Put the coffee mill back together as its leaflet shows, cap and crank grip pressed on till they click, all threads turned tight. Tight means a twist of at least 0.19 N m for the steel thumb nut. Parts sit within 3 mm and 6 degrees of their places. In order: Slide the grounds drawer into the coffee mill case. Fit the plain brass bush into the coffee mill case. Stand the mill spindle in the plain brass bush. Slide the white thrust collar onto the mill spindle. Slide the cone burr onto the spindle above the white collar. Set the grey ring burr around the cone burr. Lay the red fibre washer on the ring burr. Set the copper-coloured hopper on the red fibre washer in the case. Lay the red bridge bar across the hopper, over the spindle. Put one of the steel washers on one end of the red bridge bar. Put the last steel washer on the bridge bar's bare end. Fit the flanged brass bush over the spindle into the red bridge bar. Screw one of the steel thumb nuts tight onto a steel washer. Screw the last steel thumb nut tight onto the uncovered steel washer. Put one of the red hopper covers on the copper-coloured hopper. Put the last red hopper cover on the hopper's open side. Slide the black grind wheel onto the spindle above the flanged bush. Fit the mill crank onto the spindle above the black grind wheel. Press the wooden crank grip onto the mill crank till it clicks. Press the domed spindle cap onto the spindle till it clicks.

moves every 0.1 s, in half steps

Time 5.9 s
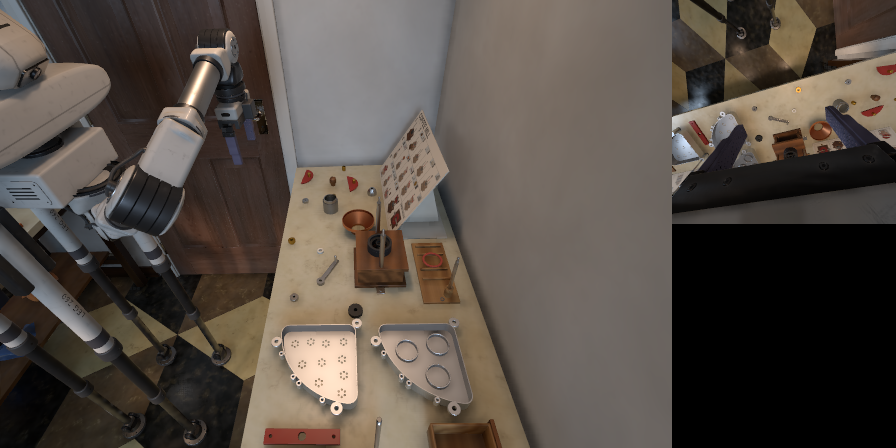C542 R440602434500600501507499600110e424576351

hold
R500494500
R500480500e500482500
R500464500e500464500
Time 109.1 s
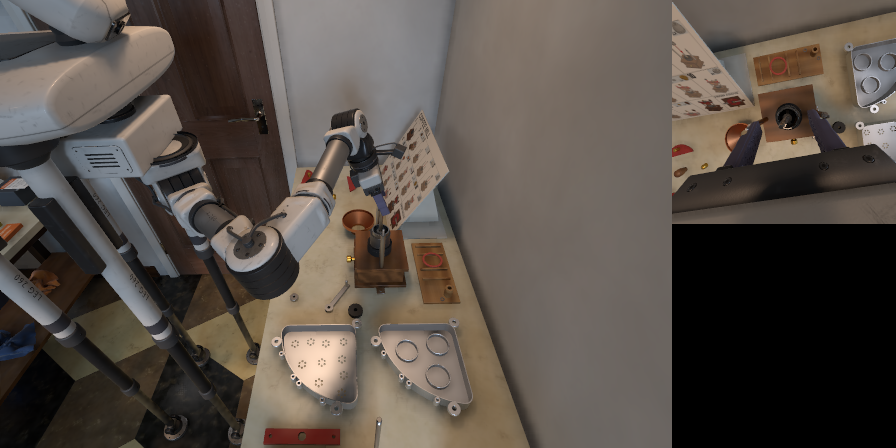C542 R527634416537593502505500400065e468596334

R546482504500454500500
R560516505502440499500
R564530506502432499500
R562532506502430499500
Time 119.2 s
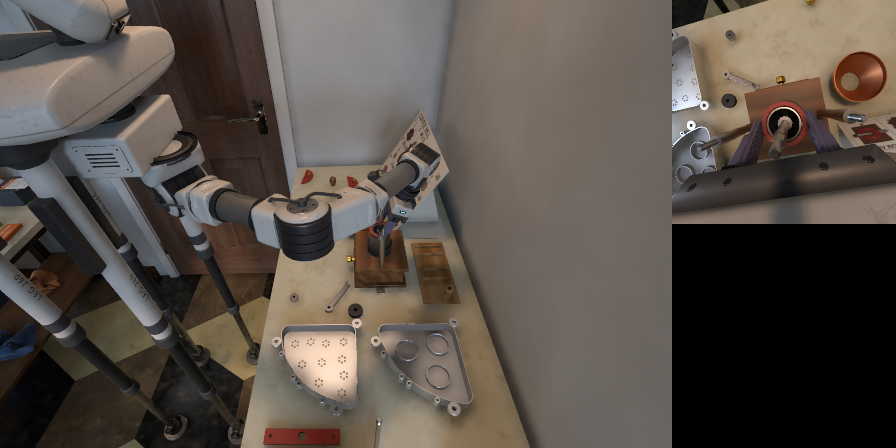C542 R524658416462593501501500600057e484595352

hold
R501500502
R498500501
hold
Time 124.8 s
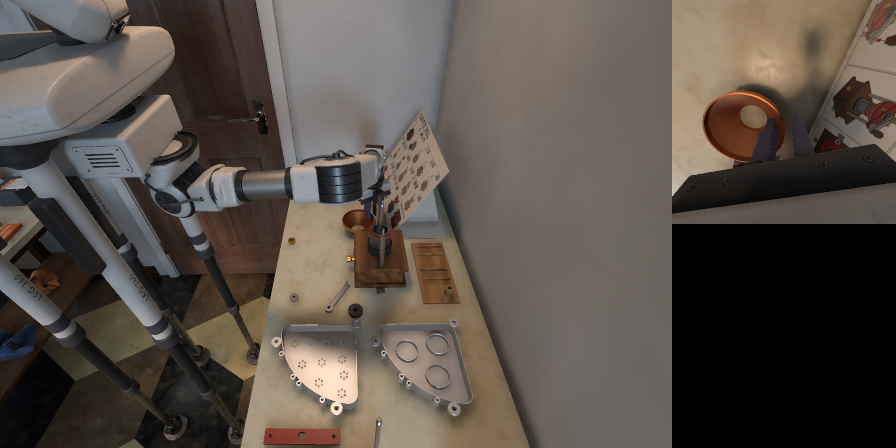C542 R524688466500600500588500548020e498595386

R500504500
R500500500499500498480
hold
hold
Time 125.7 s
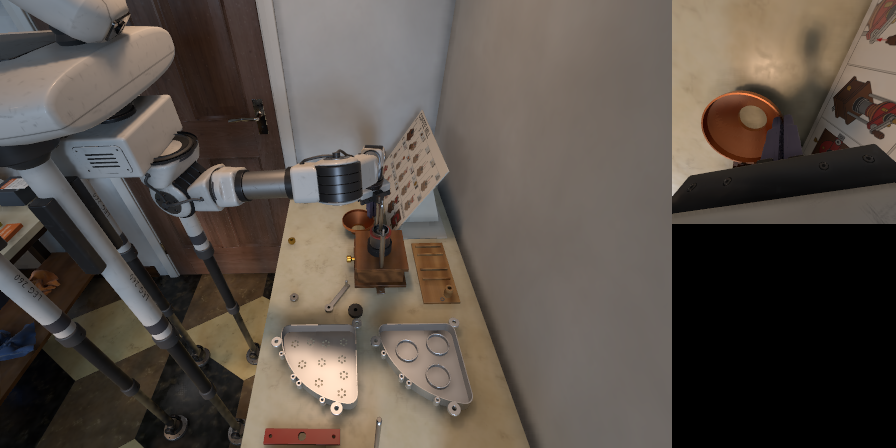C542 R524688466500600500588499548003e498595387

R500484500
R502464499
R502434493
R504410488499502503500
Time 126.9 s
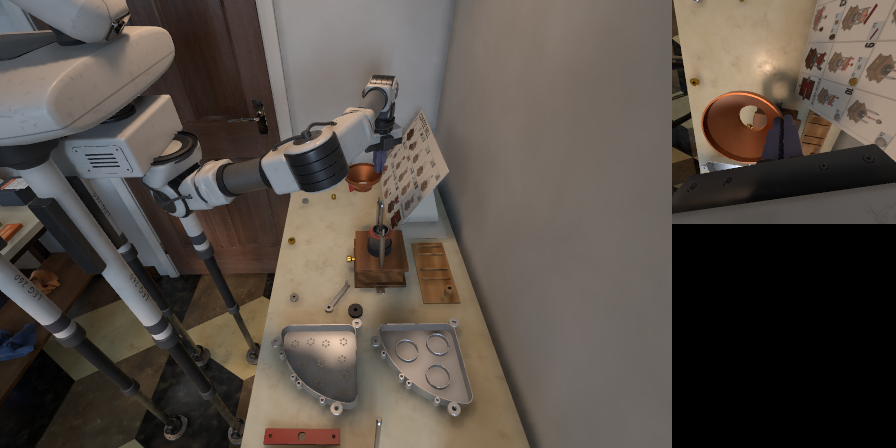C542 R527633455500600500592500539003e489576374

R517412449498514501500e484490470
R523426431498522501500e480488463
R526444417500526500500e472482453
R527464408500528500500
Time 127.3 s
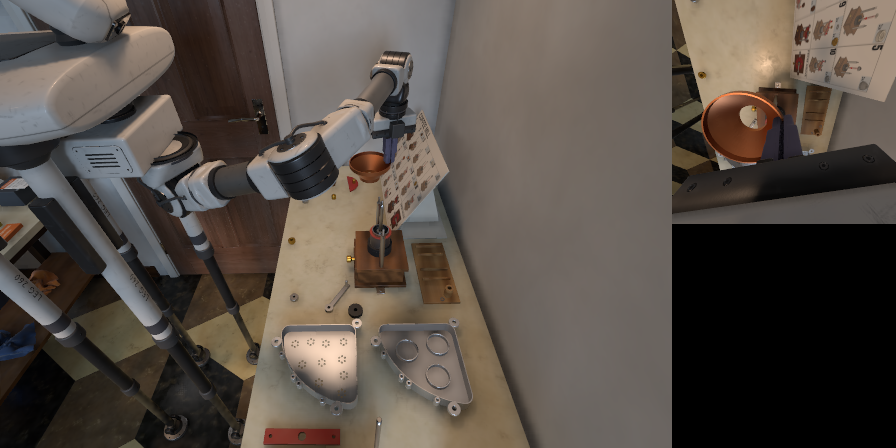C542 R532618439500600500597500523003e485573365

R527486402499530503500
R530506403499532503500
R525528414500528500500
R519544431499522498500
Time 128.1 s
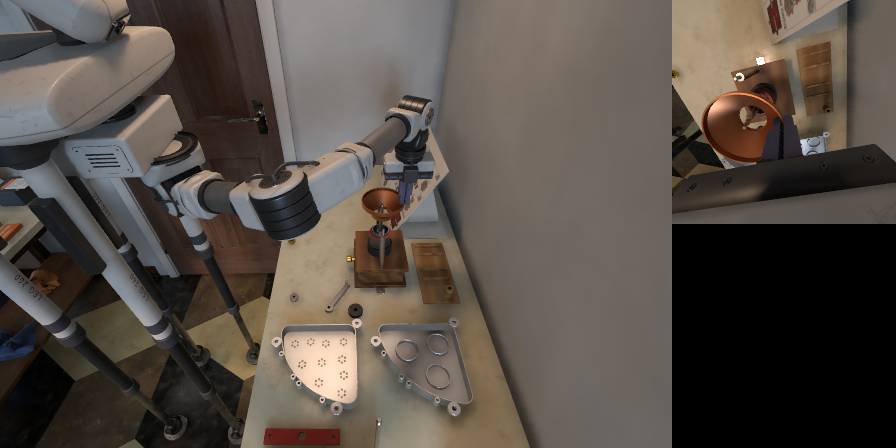C542 R539636416500600500600500498003e478580349

R498558501
R501540502
R500520500
R498506501
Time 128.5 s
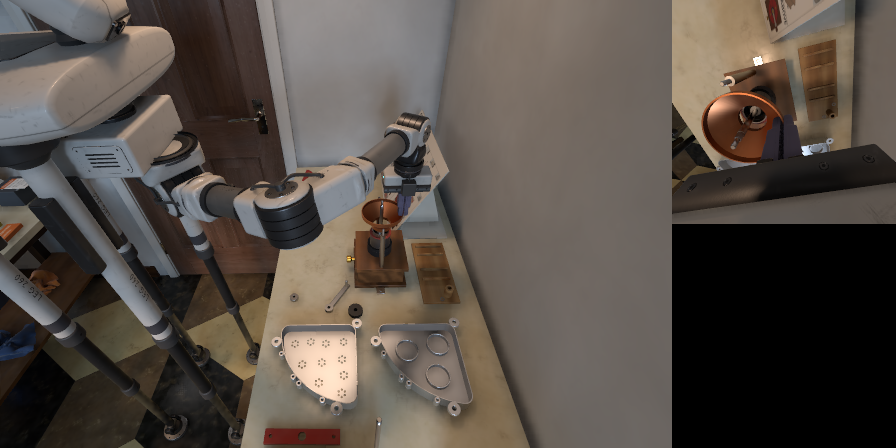C542 R539644416500600500600500499003e479584349

hold
hold
R500500500501502502500
R500504500
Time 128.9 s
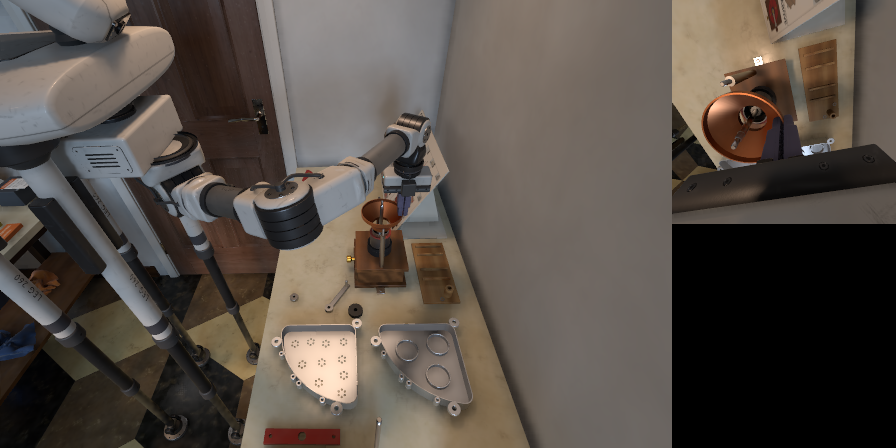C542 R539644416500600500600500498003e479584348

R500508500
R501510502
R499512503499500503500
R498512501
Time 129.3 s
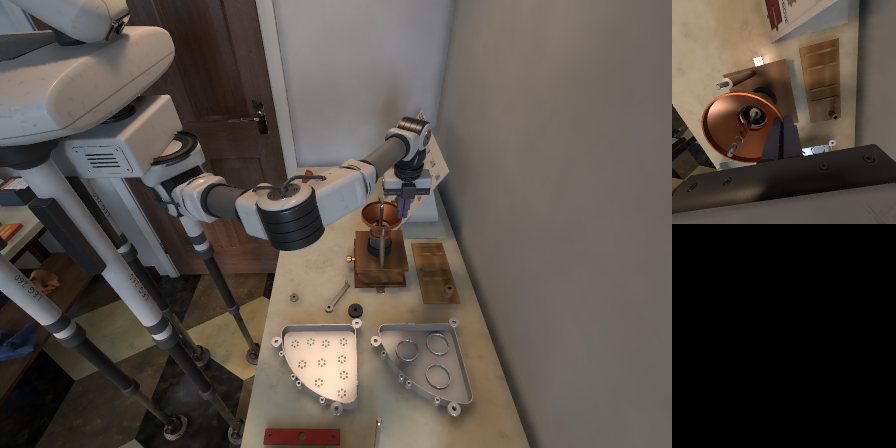C542 R538646416499600499600501498003e479585349

R500510500
R500510500
R500510500
R500510500
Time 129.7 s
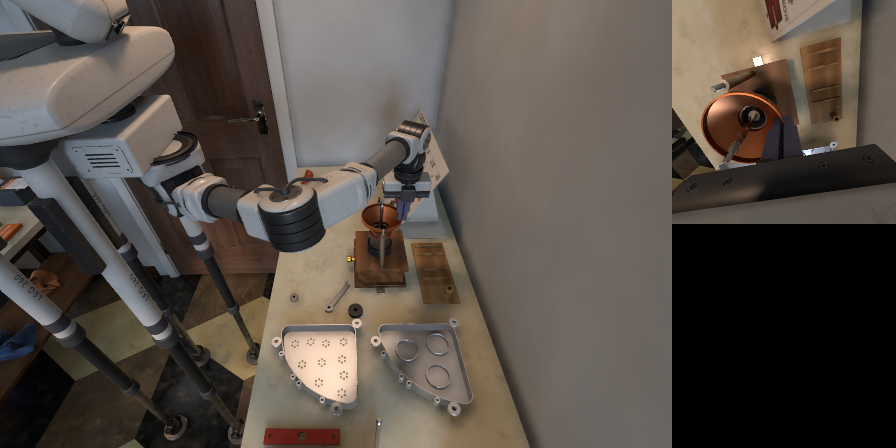C542 R539648416499600499600501498003e480586349

R500498500
hold
hold
R499500498
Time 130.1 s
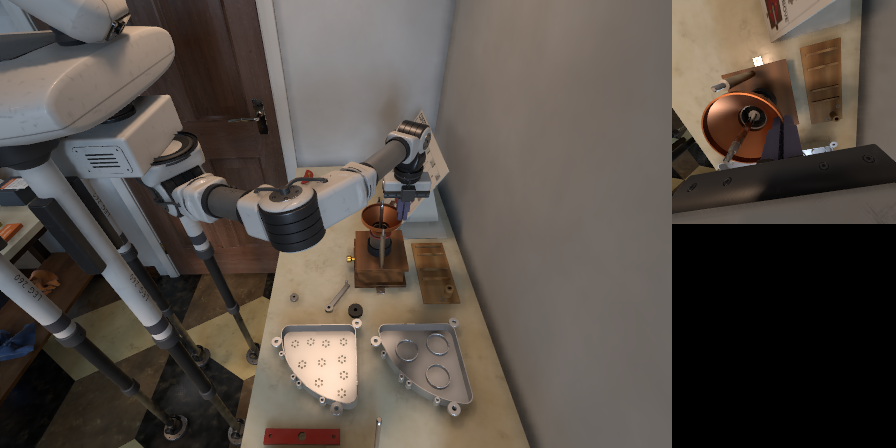C542 R538648416499600499600501498003e480586349

hold
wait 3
R500500500499500498500
hold
R499500498
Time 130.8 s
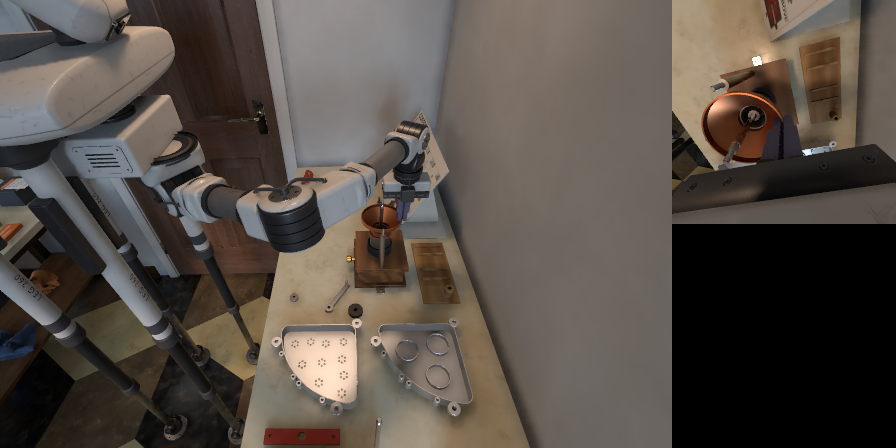C542 R538648416500600499600500498003e479586349

R502500499
R501500502
hold
hold
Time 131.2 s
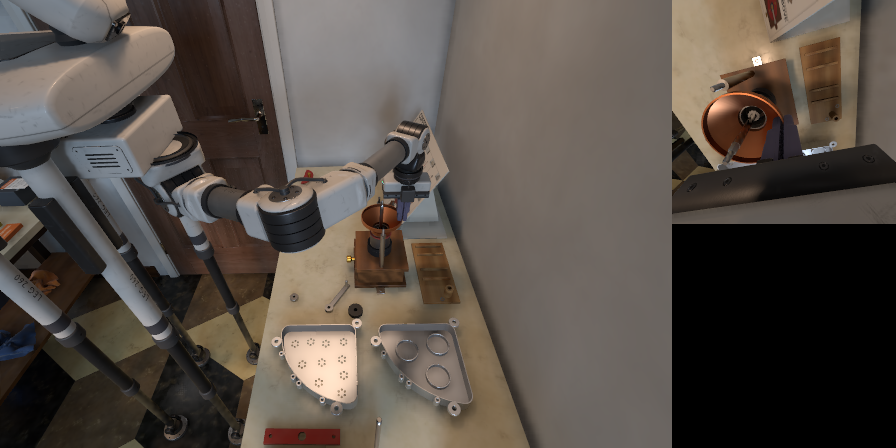C542 R538648416499600499600501498003e480586349

hold
R500502500
R500506500
R500508500
hold
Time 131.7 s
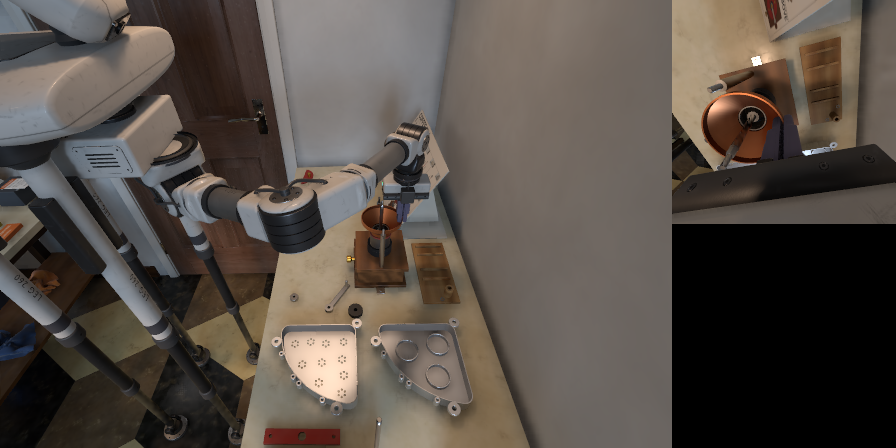C542 R539650416499600499600500498003e480587349

hold
R500500500500500500512
hold
hold
hold
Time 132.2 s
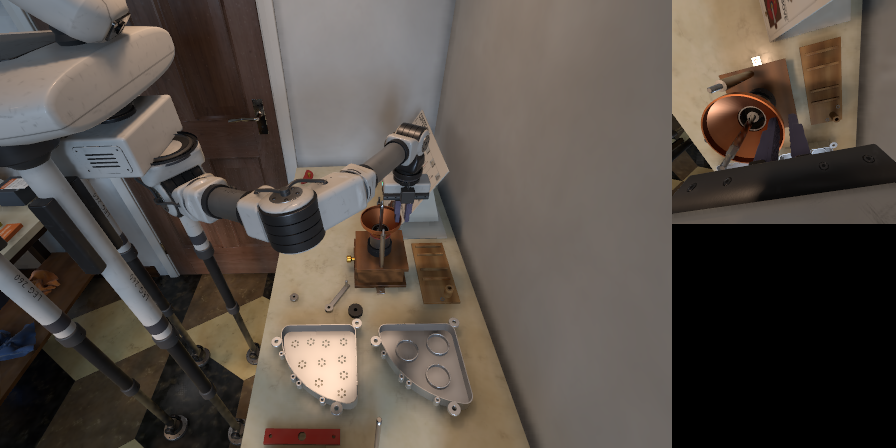C542 R539650416500600499600500498015e480587349

hold
hold
R500484500
R500462500
R500430500
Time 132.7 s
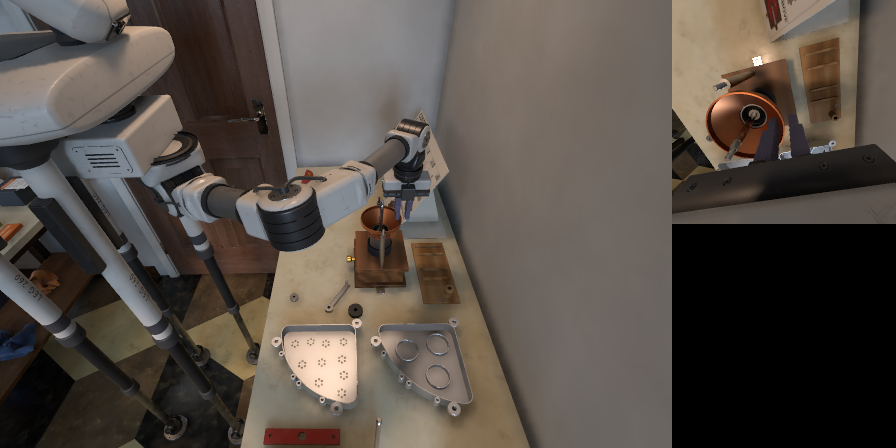C542 R539646416499600499600501498015e479585349

R498408494500502500522
R485418471500512500500
R469444446500524500500
R456482423500530500500
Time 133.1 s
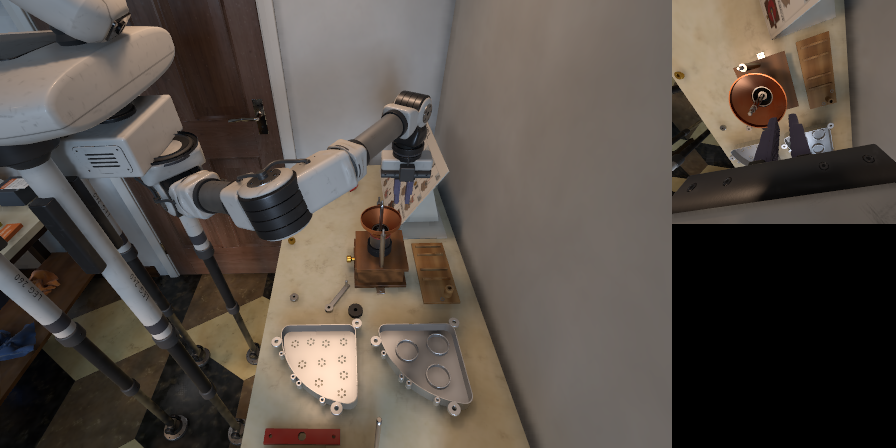C542 R535629410500600499599500489015e473577345

R452514413500534500500
R452536411500536500500
R450544412500536500500
R450548412501534502500
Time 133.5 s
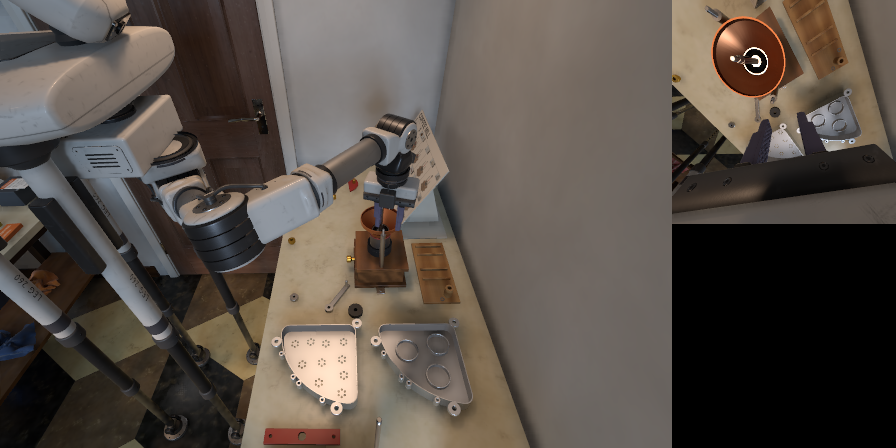C542 R524635391500600500593500463037e457578331

R450550414501532502500
R450552414500532500500
R450552414500534500500
R452550413500534500500
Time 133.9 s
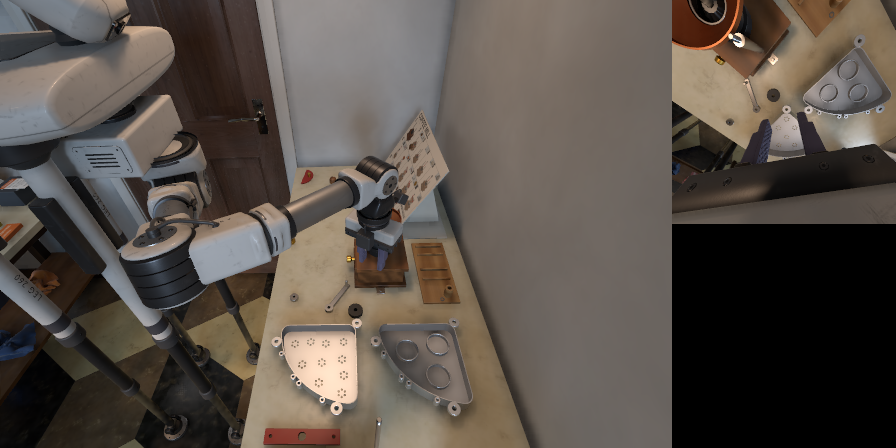C542 R513647372500600500581500441037e440582321

R453550415500534500500
R451550416498534501500
R450550414498534501500
R452550413500534500500
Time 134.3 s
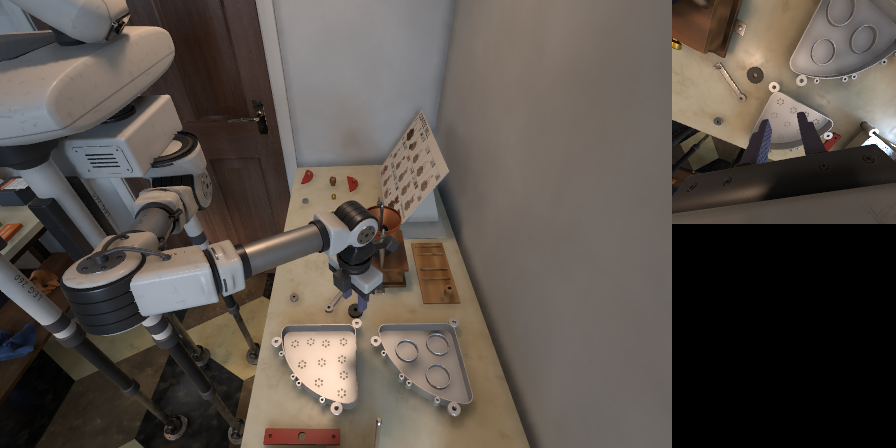C542 R503658354500600500563500422037e422586315

R452552413500534500500
R452552413500534500500
R450552414500536500500
R450550414500534500500
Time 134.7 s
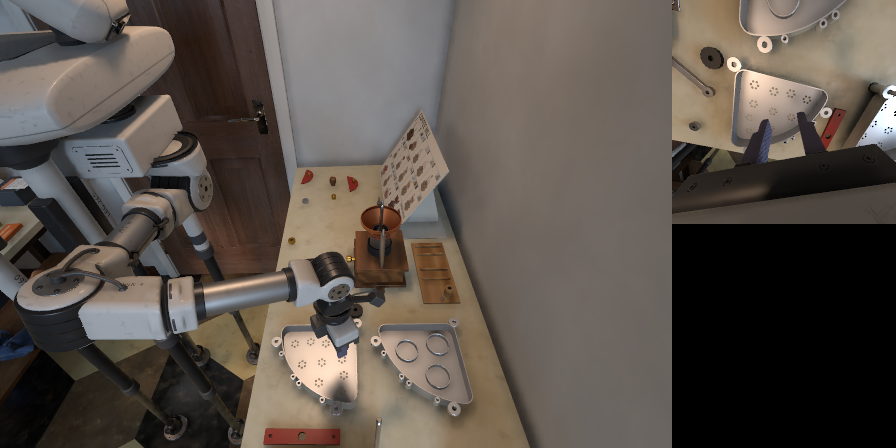C542 R492669335500600501540501409037e407591313

R452550413498534501500
R453552415498534501500
R453552415500532500500
R454554419500530500500
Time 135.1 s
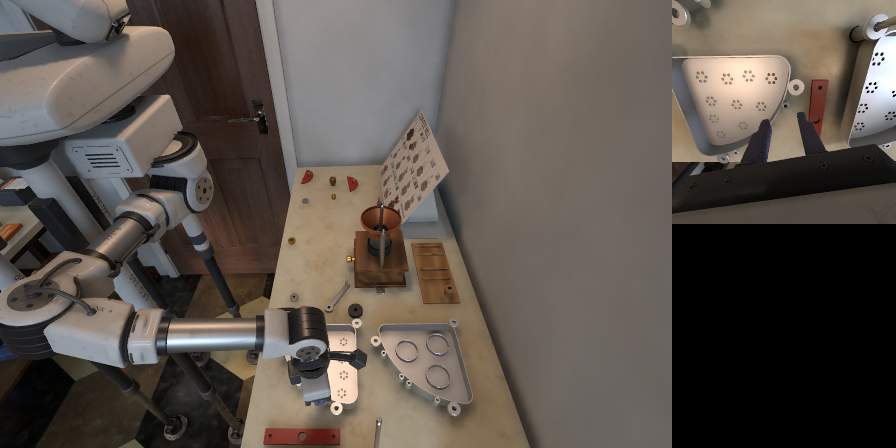C542 R481680316500600501516501401037e395596313

R456554425498530501500
R469546446497524499500
R481532467499514498500
R492516484500508500500
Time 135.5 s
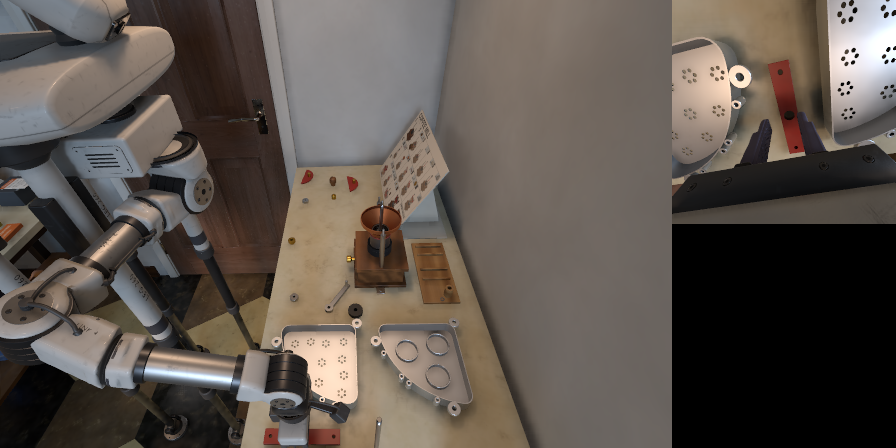C542 R474690303500600500499500400037e390601314

hold
hold
hold
R499514498
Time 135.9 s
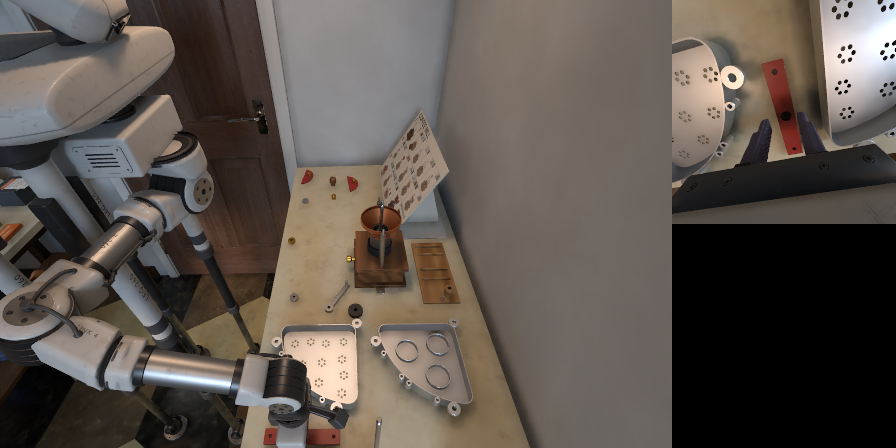C542 R474691303500600500497500400037e390601314

R497528497
R497534497
R499530498
R500518500e502518499
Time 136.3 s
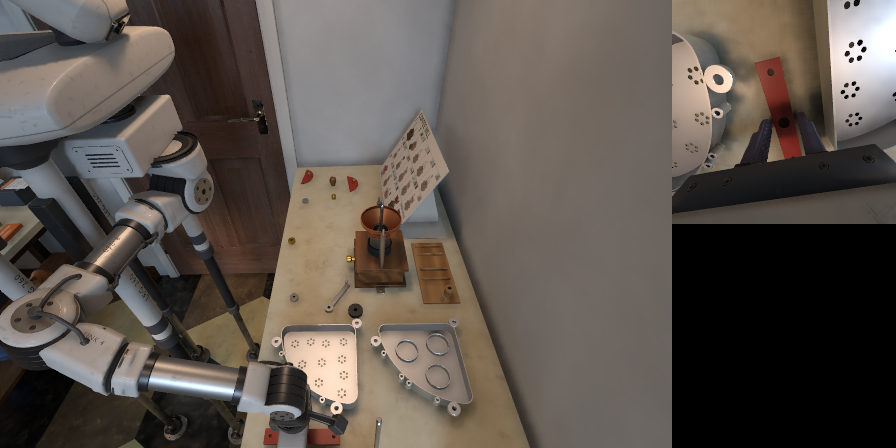C542 R473697302500600500498500400037e391605314

hold
hold
R500500500500500500463
hold
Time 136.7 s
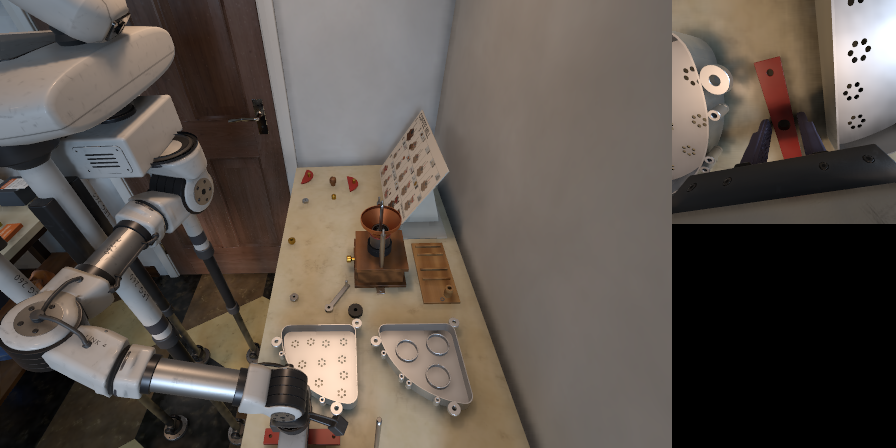C542 R473698302500600500498500400037e390606314

hold
hold
hold
hold
R500484500
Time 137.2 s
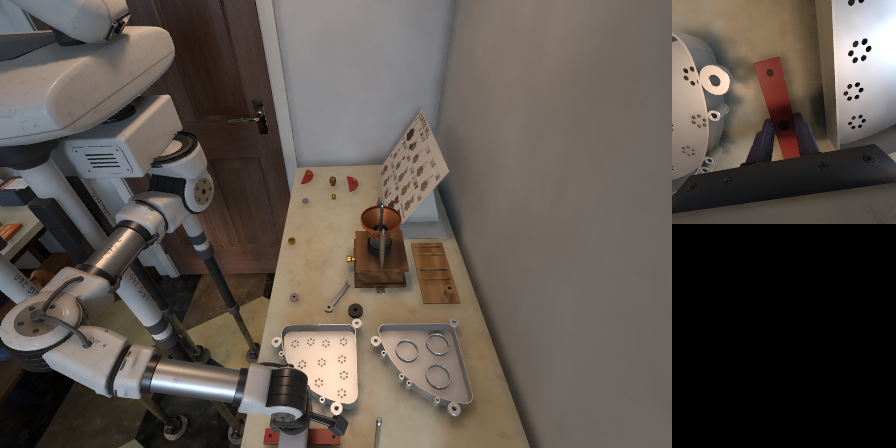C542 R473698302500600500498500400028e390606314

R501466502500498500500
R503438507500496500500
R508420521500492500500
R519424544500482500500
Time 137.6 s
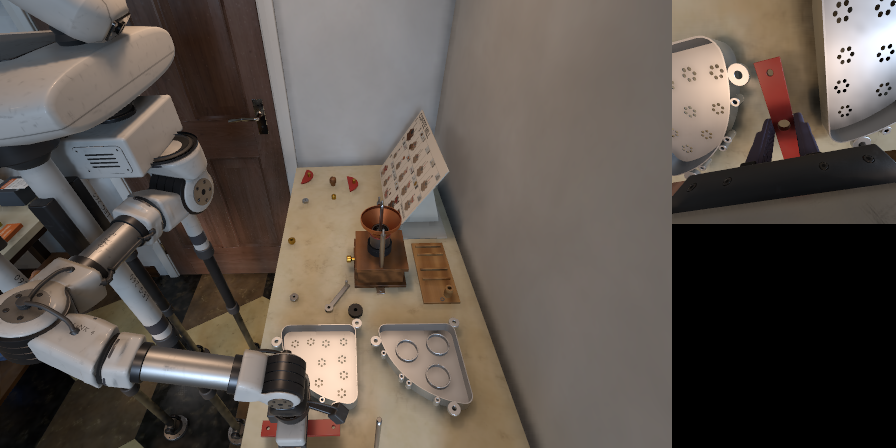C542 R474686304500600500501500400028e389599314

R529438570500472500500
R534446583500468500500
R532446584501466502500
R532446584501466502500
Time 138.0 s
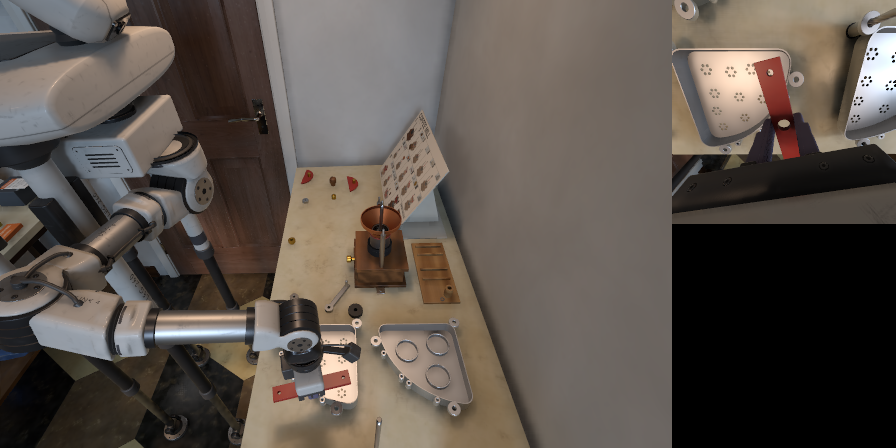C542 R481673321500600500524500403028e394591314

R534446583500468500500
R534446583502468499500
R534446583502466499500e545482500
R533446582500466500500e552482502
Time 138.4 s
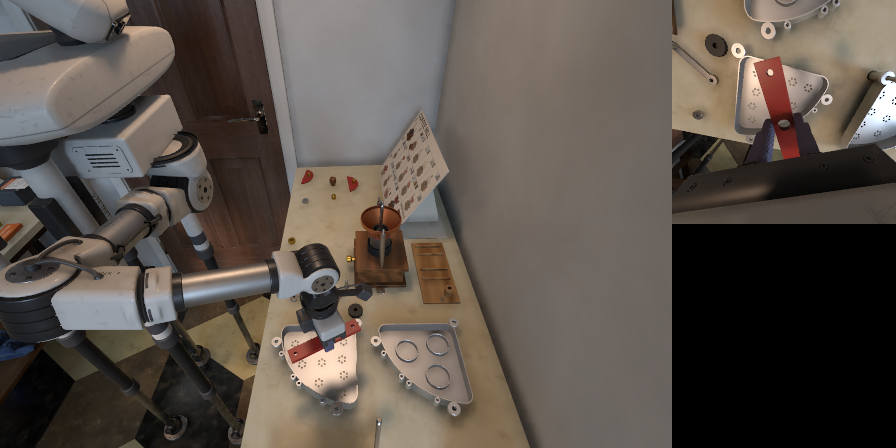C542 R488661339500600500547500412028e403585314

R533446582500468500500
R534446583501468502500
R534446583501466502500
R534448583502468499500
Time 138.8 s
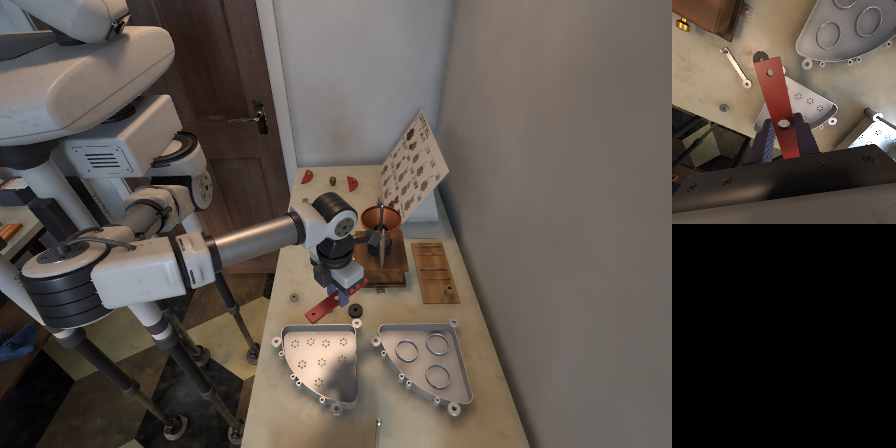C542 R496649358499600499568500426028e417580316

R533448582502468499500
R533446582500468500500
R534446583500466500500
R534446583500468500500e582512520
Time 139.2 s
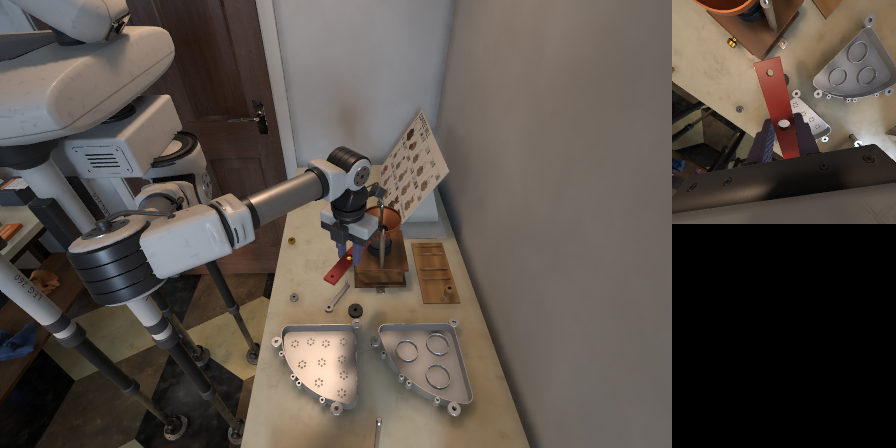C542 R503638376500600499584500445028e432575320

R534448583500470500500e586516525
R536456585500468500500
R535462587500468500500
R531476582502466499500
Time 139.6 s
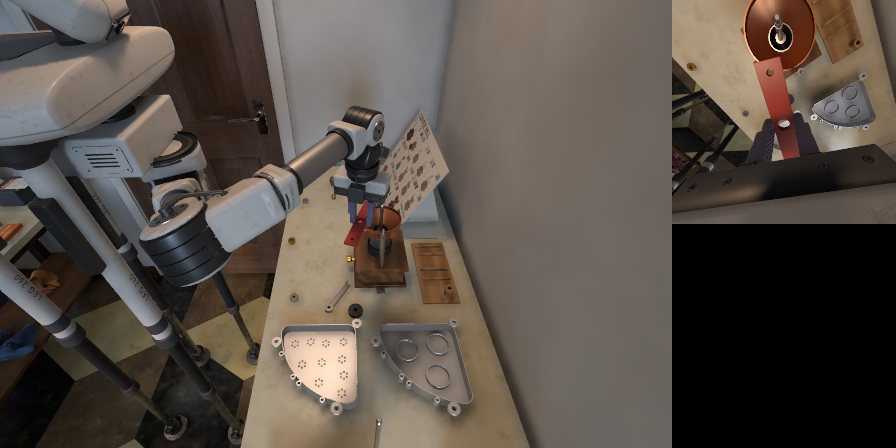C542 R511628395499600499594500467028e451576328

R531494576502466499500
R533510575500466500500
R532520578500468500500
R523520562500476500500
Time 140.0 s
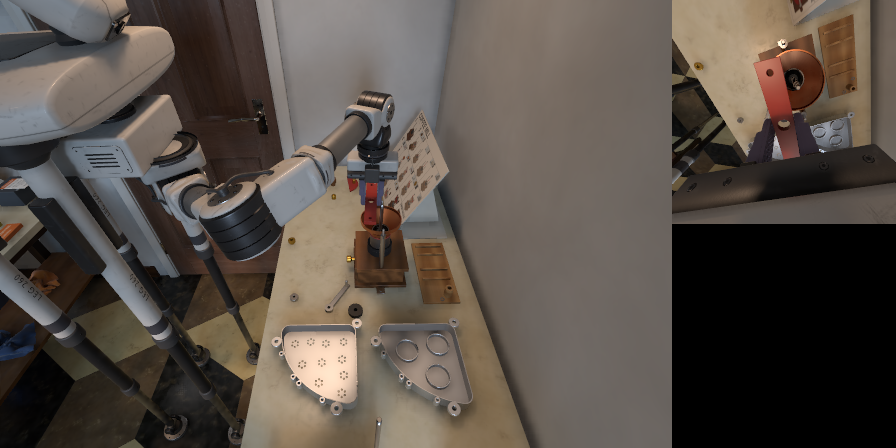C542 R518629411499600499600501492028e466577338

R515516539502486499500
R507508519502494499500
hold
hold
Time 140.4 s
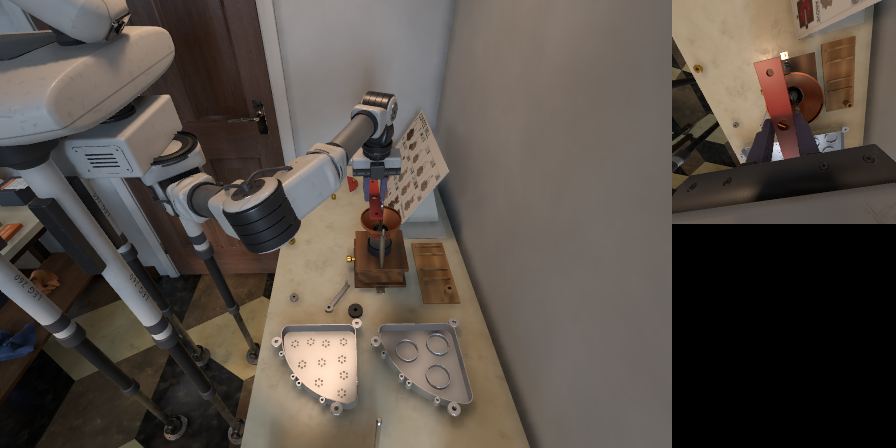C542 R520631417500600500600500498028e470578342

hold
R510500498
R519502499
R523504500
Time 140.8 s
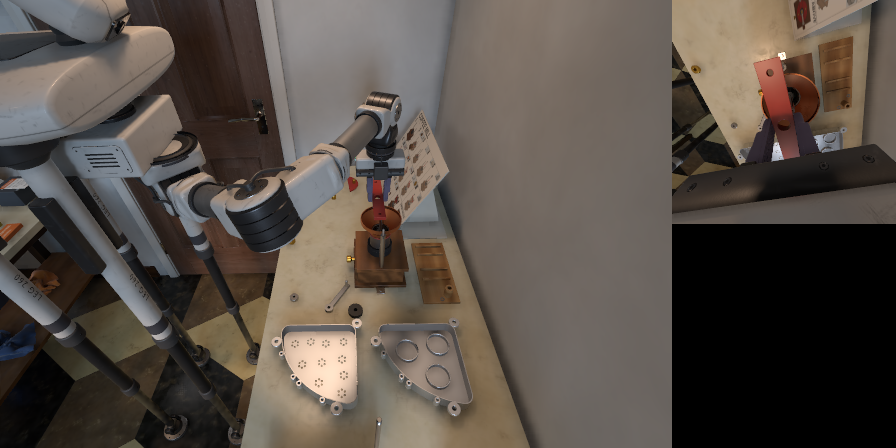C542 R522632417499600500600501498028e471578342

R522506500
R513522499
R504538500499500498500
R500542500
